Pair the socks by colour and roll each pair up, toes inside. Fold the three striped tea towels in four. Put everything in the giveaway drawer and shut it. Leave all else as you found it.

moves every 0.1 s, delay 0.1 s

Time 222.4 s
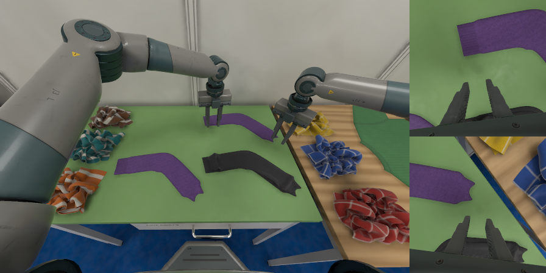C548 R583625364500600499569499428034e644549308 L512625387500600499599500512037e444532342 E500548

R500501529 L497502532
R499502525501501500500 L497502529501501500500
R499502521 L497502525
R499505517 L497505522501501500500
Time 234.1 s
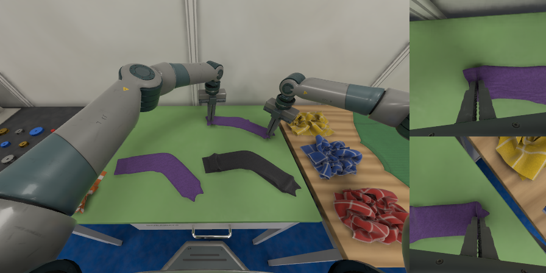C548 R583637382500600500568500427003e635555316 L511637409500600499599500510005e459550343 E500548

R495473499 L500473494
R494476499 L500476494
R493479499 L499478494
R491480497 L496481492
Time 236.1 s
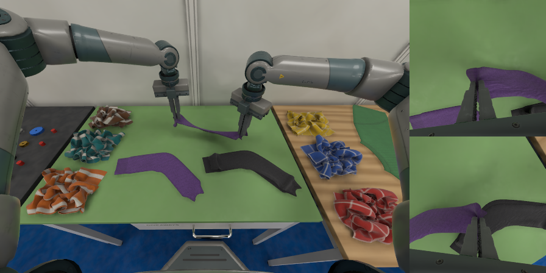C548 R537613358500600500569500428003e616543331 L468613382501600500599499511005e401522331 E500548

R462499475 L461499474
R461500474 L461500474500499501500
R460500474 L460500473
R460501473 L461501473e465499477
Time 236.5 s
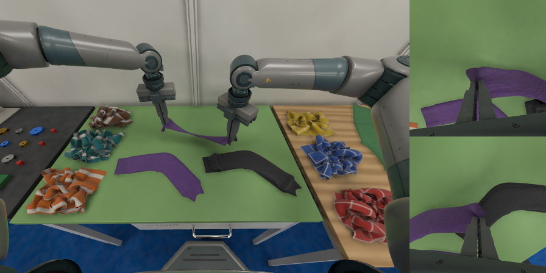C548 R525613350500600500569500428003e607543335 L456613374500600500599499512005e388522324 E500548

R461501473 L461501473e465500476
R462501473 L462501473e466500475
R463501474 L463501473
R465502475 L464501474
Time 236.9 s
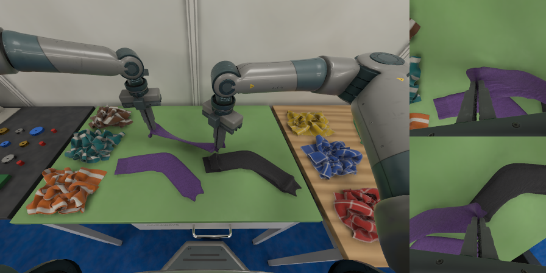C548 R513614342500600500569500428003e596543340 L444614366500600500599500512005e376522315 E500548

R467502475 L467501475
R469502476 L470501476
R472502477 L472502477
R475502479e471498505 L475502478
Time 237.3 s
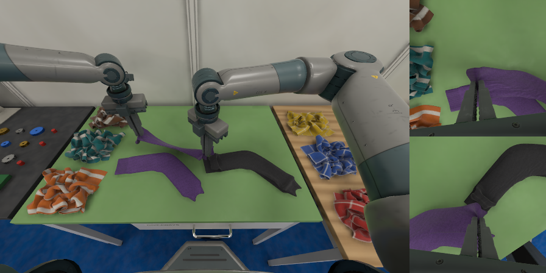C548 R502615334500600500569500428003e585543343 L433615358500600500599500512005e367524307 E500548

R479502480e475499504 L479502479e481505480
R484503482 L483502482e486503484
R488503484 L488502484e489501488
R492505486 L492505486e492504492
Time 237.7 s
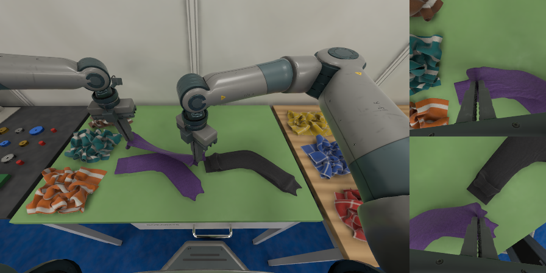C548 R495615329500600500569500428003e578543344 L426615352500600500599500512005e362524300 E500548

R495506488 L495507488e493506494
R497509490 L497509489e495506496
R498511491 L498511490e496507498
R498513491 L498512491e496507498
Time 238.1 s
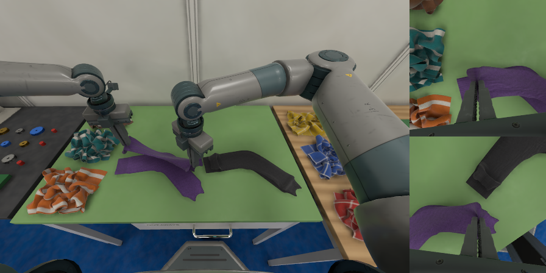C548 R493618325500600500569500428003e575545344 L424618348500600500599500512005e359526298 E500548

R498514490 L498513491e497507499
R497515489 L498514490e496508498
R497515488 L498514488e495510497
R497515487 L497515487e492515495
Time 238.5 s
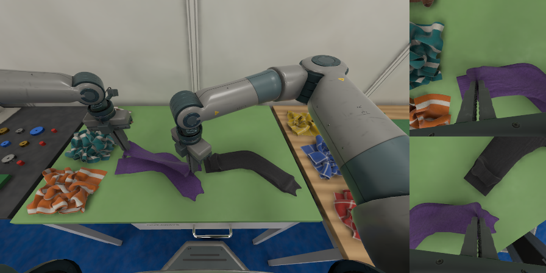C548 R492623322500600500569500428003e573548345 L423623346500600500599500512005e358529297 E500548

R496515487 L496515486e490519493
R497515487 L496515487
R497515488 L497514488
R498514490 L498514490
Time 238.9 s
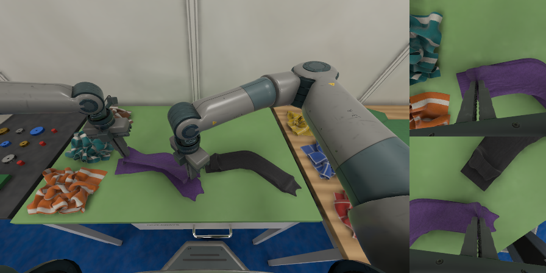C548 R491628318500600500569500428003e571552345 L422628342500600500599500512005e355534295 E500548

R499513492 L499513492
R499513493 L499513493
R499513494 L499512494
R499513494 L499512494
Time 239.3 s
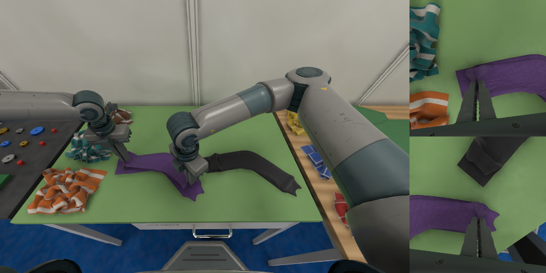C548 R490633316500600500569500428003e569555345 L421633339500600500599500512005e355537295 E500548

R499512495 L499511495
R499511495 L500511496
R500511496 L500511496
R500511497 L500511497
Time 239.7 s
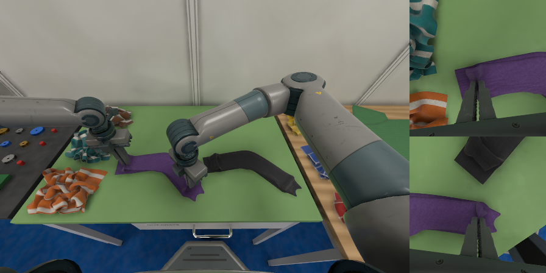C548 R490637315500600500569500428003e568558345 L421637338500600500599500512005e354539295 E500548

R500510498 L500510498
R500507498
hold
hold
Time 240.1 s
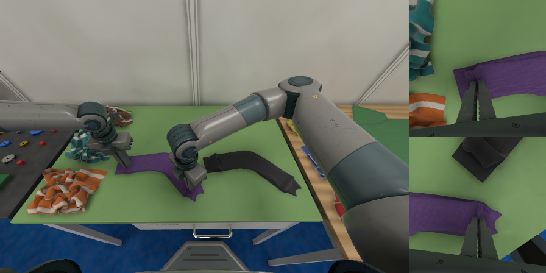C548 R490640314500600500569500428003e568560345 L420640338500600500599500512005e354540295 E500548

hold
L501500499
hold
R502500499
R502500500
hold
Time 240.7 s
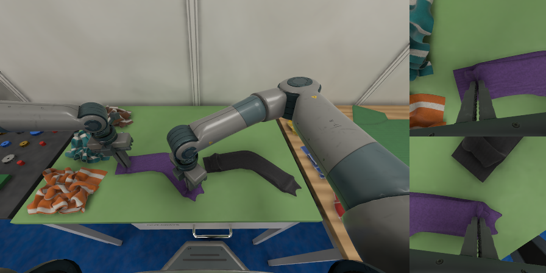C548 R490640314500600500569500428003e568560345 L420640338500600500599500512005e354540295 E500548

hold
hold
R503499498500500500510 L499499499500500500503
R504499496 L497499498500500500508
R505499495 L495499498
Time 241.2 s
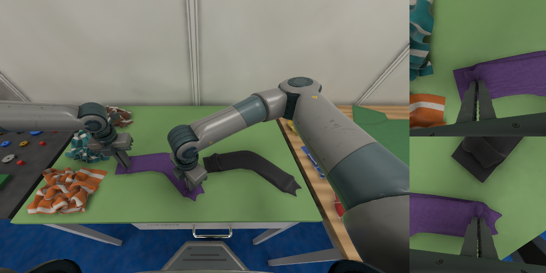C548 R490640314500600499569500428013e568560345 L420640338500600500599500512013e354540295 E500548

R505500494500500500507 L494499498500500500507
R505500495 L494499498
R505500495500500500507 L495499499500500500507
L496499499
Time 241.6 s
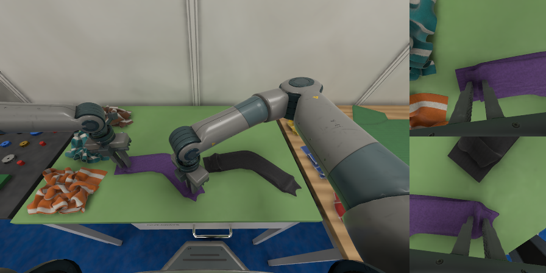C548 R491640313500600500569500428027e569561345 L418640337500600500599500512027e353541293 E500548

R504499496500500500507 L497499499500500500507
hold
hold
R501496498 L500496499
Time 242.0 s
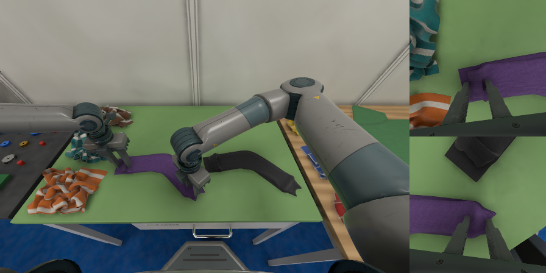C548 R492640312500600500569500428034e570561345 L417640337500600500599500512034e352541292 E500548

R501492499 L500492499
R501487499 L500486499
R501483499 L501480499e499490497
R501482499 L501475499e499488496
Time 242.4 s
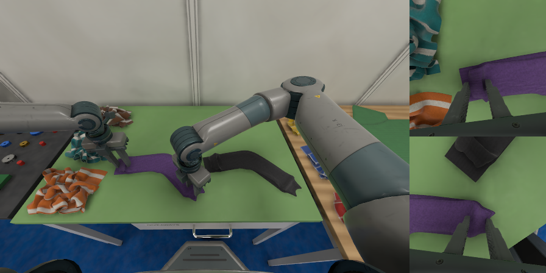C548 R492638312500600500569500428034e570558345 L417638337500600500599500512034e352540291 E500548

R501483499 L501472499e500487496
R501487499 L499471500
R501491499 L496470501
R501494499 L493467502
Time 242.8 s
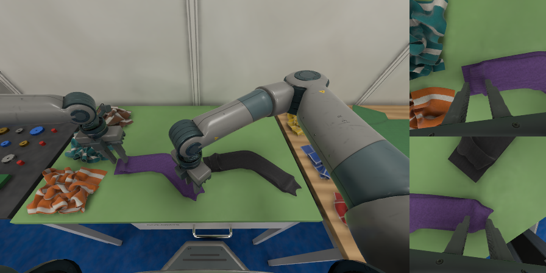C548 R492633312500600499569500428034e570556345 L417630337500600500599500512034e351536289 E500548

R501496499 L489464503
R501497499 L486461504
R501497499 L484461505
L488471503
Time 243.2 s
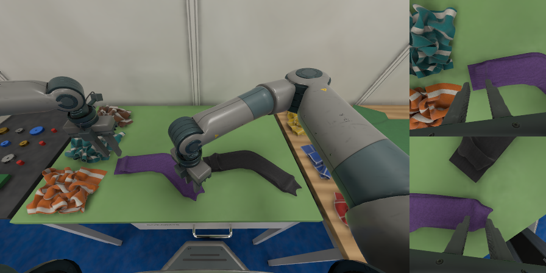C548 R492631312500600499569500428034e570554345 L413618339501600500599499512034e349532284 E500548

L493483501
hold
hold
hold
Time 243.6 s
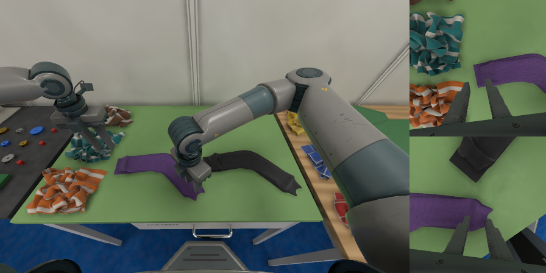C548 R492631312500600499569500428034e570554345 L410612339501600500599499512034e348532282 E500548

hold
hold
hold
L503499499
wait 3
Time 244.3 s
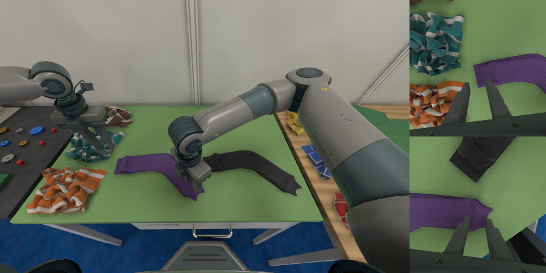C548 R492631312500600499569500428034e570554345 L411612339500600500599500512034e349532283 E500548

hold
R500504499
R499509499500500500503 L501499500
R498512499
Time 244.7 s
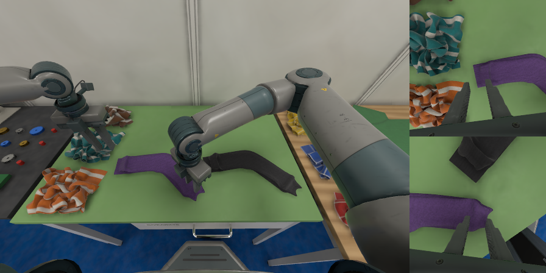C548 R492632312500600499569499428037e570555345 L411612339500600500599500512034e349532283 E500548

R498512499
R498511499501500500500 L501499499
R499510499
R500509499
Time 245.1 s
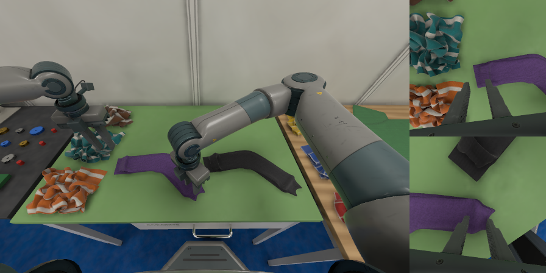C548 R491636312500600500569500428037e568558345 L411612340500600500599500512034e349531283 E500548

R500508500
R501507499
R501506499
R501505499
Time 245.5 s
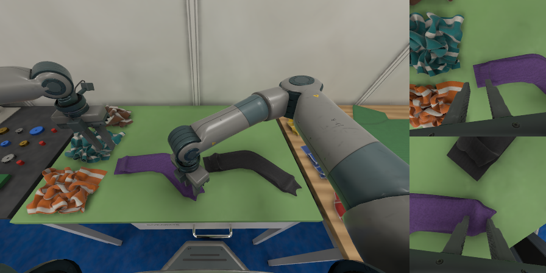C548 R491638312500600500569500428037e568559345 L411612340500600500599500512034e349532283 E500548

R501504499
hold
hold
hold
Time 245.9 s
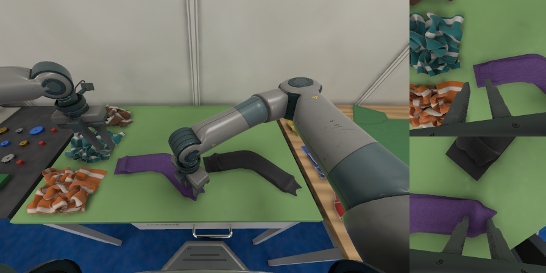C548 R491640312500600500569500428037e568561345 L411612340500600500599500512034e349532283 E500548

R501500499
R500501499
hold
R501502499
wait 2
R501501499500500500494
R500502500
R500502500500500500495
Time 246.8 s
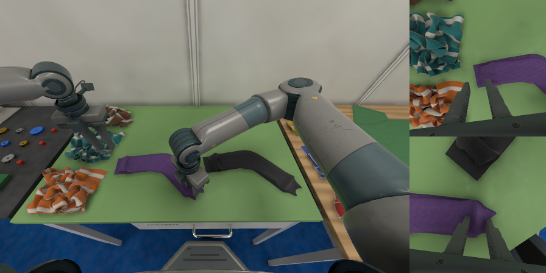C548 R491640312500600500569500428031e568561345 L411612340501600500599500512034e349532283 E500548

R499502501
R499502501500500500494
R498502503
R498502503499500500494
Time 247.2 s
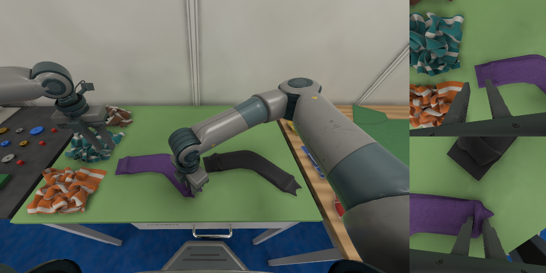C548 R491640313500600501569501428021e568561345 L411612340500600500599500512034e349532283 E500548

R497502504
R497502504500500500495
R497502504
R497502503500500500497
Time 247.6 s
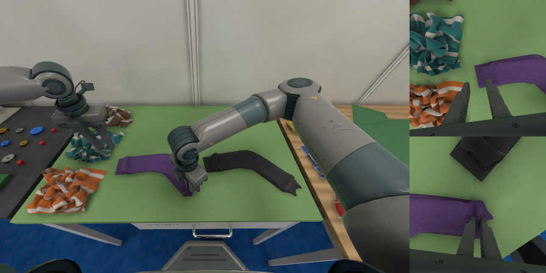C548 R490640314500600500569500428010e568561345 L411612340500600500599500512034e349532283 E500548

R498502503
hold
R499502501500500500495
hold
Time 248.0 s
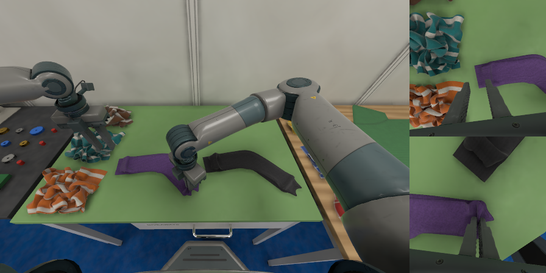C548 R489640315500600500569500428006e567561345 L411612340500600500599500512034e349532283 E500548

hold
hold
R501501500
hold
R501502500
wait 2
R501500499
R501499499500500500510
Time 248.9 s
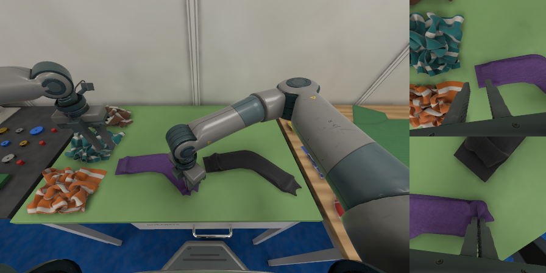C548 R489640315500600500569500428003e567561345 L411612340500600500599500512034e349532283 E500548

R502498499500500500505
R502499498500500500505
R503499497
R505499495500500500515
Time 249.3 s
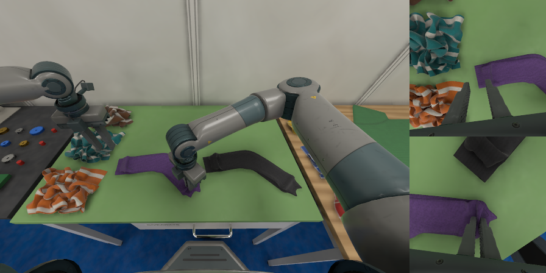C548 R489640315500600500569500428016e567561345 L411612340500600500599500512034e349531283 E500548

R506499494
R506500493500500500508
R506500494
R506500494500500500508
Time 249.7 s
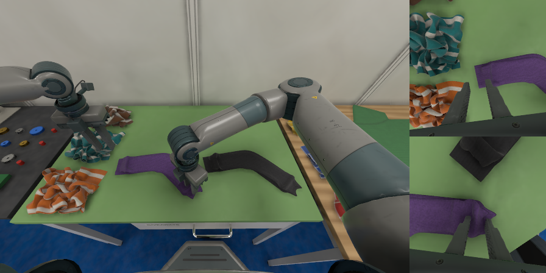C548 R491640313500600500569500428032e568561345 L411612340500600500599500512034e349531283 E500548

R505500495
R504499495
R503497497
R502494498
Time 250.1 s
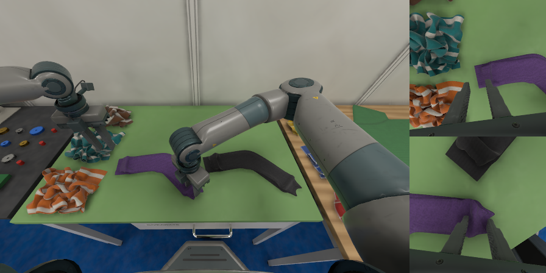C548 R492640312500600500569500428040e569561345 L411612340500600500599500512034e349532283 E500548

R501492499
R501490499501500500507
R501491498501500501500
R502493497502500502504
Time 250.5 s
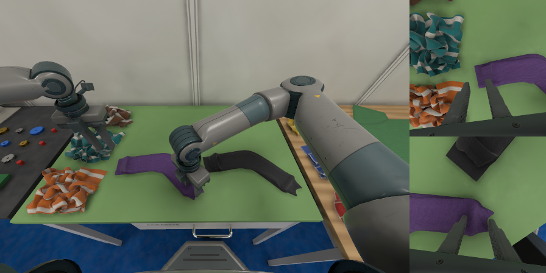C548 R492637312500600500569500428047e569559345 L411612339500600500599500512034e349532283 E500548

R505495495503500502500
R507496493503500503505
R509497491503500503500
R510498489503500503500
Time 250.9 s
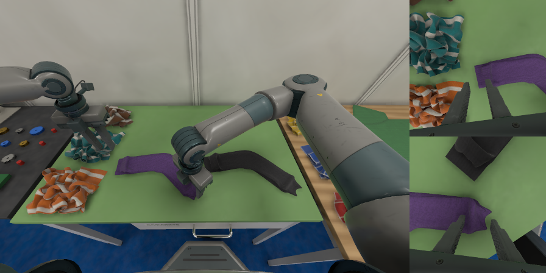C548 R493636310497600503569504428056e571559345 L411612340501600500599500512034e349532283 E500548

R508499491
hold
hold
hold
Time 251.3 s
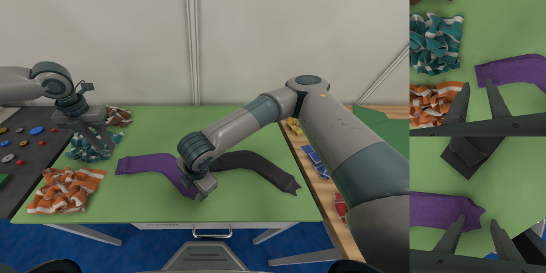C548 R495636308495600505569507428056e572559345 L411612340500600500599500512034e349532283 E500548

hold
R500501501
R499503502
R498505502
R498505502
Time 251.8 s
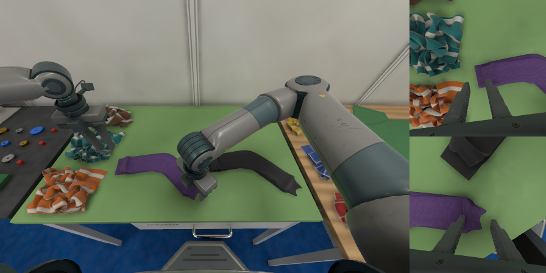C548 R495637309495600505569507428056e572560345 L411612340500600500599500512034e349532283 E500548

R498505501501500501500
R499505501
R500505500
R501505500
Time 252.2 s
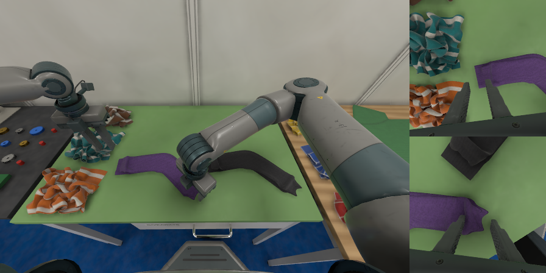C548 R494638309495600506569508428056e572561344 L411612340500600500599500512034e349532283 E500548

R501505499
R501505499
hold
hold
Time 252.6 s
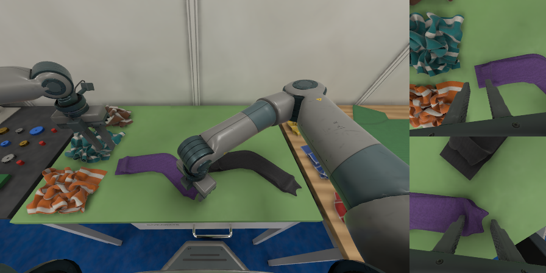C548 R494640309495600506569508428056e572562344 L411612340500600500599500512034e349532283 E500548

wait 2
R500500499
R500501499
R500502499
hold
R499502499500500500492
R498502501501500501500
R497501502501500502484
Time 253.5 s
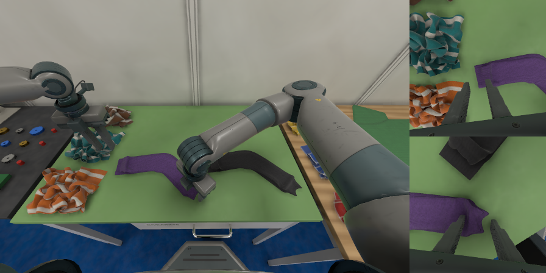C548 R494640309495600505569507428056e572563344 L411612340500600500599500512034e349532283 E500548

R496501504502500503500
R495501505503500503475
R495500504504500503500
R496500504503500503490
